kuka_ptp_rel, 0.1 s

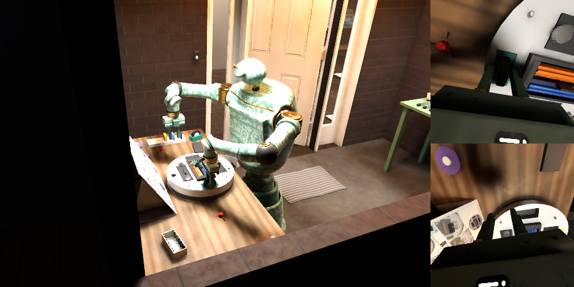R joints 97 57 -79 119 -130 120 122, 444 -250 181, 1 1 -100, -98 19 -1, 34. L joints 101 30 -102 109 114 -94 93, 451 98 86, 0 0 -100, -26 -96 0, 36. Torso joints 260. Base. Camera 1227 1141 1022, -53 -69 -49, -80 60 3

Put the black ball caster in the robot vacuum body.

R: PTP_REL {A1 0.00, A2 0.05, A3 0.02, A4 0.08, A5 0.01, A6 0.00, A7 0.03}
L: PTP_REL {A1 1.51, A2 0.11, A3 0.29, A4 0.36, A5 1.85, A6 -0.73, A7 0.26}
L: GRIP(45.7)
